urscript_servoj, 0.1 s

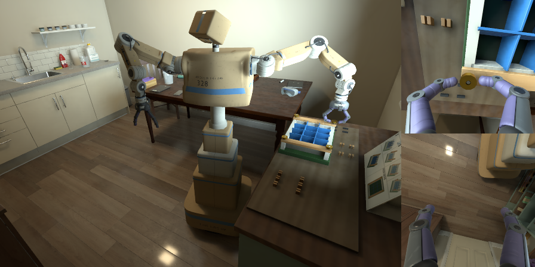R joints -39 136 19 129 -46 9 67, 295 -367 148, 0 0 -100, 0 100 0, 126, tips 0 -74 146, 0 74 147. L joints 58 125 -101 88 -51 19 141, -15 696 98, 0 0 -100, -12 -99 0, 36, tips 0 27 130, 0 -26 130. Torso joints 521. Base. Camera 1280 303 713, -82 -28 -49, -29 96 -6
servoj([-0.6729, 2.3756, 0.3290, 2.2551, -0.8047, 0.1620, 1.1651]) # right
rq_move(0) # right
set_thumb([0.000, -0.074, 0.146]) # right
set_index([0.000, 0.074, 0.147]) # right
servoj([1.0141, 2.1783, -1.7654, 1.5358, -0.8953, 0.3348, 2.4689]) # left
rq_move(182) # left
set_thumb([0.000, 0.027, 0.130]) # left
set_index([0.000, -0.026, 0.130]) # left
set_torso([0.521])
set_base([0.000, 0.000, 0.0000])

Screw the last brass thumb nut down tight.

servoj([1.0133, 2.1789, -1.7656, 1.5365, -0.8946, 0.3347, 2.4665]) # left
rq_move(201) # left
set_thumb([0.000, 0.022, 0.130]) # left
set_index([0.000, -0.021, 0.130]) # left
